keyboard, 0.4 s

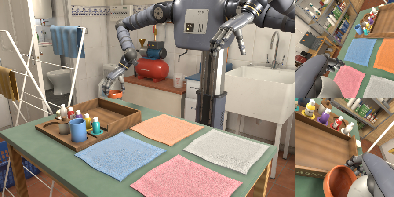R -180 399 1317, 0 100 0, -90 0 -44, 76, tips 15 3 125, 21 94 126, 3 94 125, -13 90 122, -28 91 109. L 279 125 884, 0 100 0, 98 0 17, 96, tips 15 12 123, 21 -106 124, 4 -106 125, -13 -107 122, -28 -104 102. Base. Camera 507, 0 32 95, 100 1 0

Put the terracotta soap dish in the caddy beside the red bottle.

R> a58 r15 s52 e5 x14
